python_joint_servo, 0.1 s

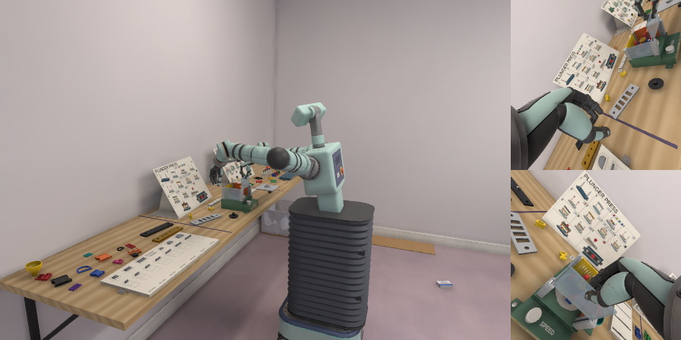R joints 83 32 -54 114 93 -134 132, 491 5 189, 3 3 -100, 100 2 3, 0, tips 12 33 104, 19 45 106, 5 45 105. L joints 119 113 -103 113 128 -61 8, 465 388 251, 0 0 -100, -88 48 0, 23, tips 12 -22 105, 20 -57 105, 6 -57 105. Torso joints 191. Base. Camera -335 1812 687, 38 -90 -22, -92 -39 1
right.servo_j([1.455, 0.550, -0.938, 1.987, 1.619, -2.333, 2.303])
right.gripper.move(0.000)
right.move_thumb(0.012, 0.033, 0.104)
right.move_index(0.019, 0.045, 0.106)
right.move_middle(0.005, 0.045, 0.105)
left.servo_j([2.074, 1.975, -1.801, 1.979, 2.227, -1.065, 0.132])
left.gripper.move(0.023)
left.move_thumb(0.012, -0.022, 0.105)
left.move_index(0.020, -0.057, 0.105)
left.move_middle(0.006, -0.057, 0.105)
torso.move(0.191)
base.move(0.000, 0.000, 0.000)

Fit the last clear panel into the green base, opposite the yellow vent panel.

right.servo_j([1.437, 0.546, -0.946, 1.991, 1.593, -2.324, 2.297])
right.move_thumb(0.013, 0.043, 0.101)
right.move_index(0.019, 0.039, 0.103)
right.move_middle(0.005, 0.039, 0.103)
left.move_thumb(0.012, -0.021, 0.105)
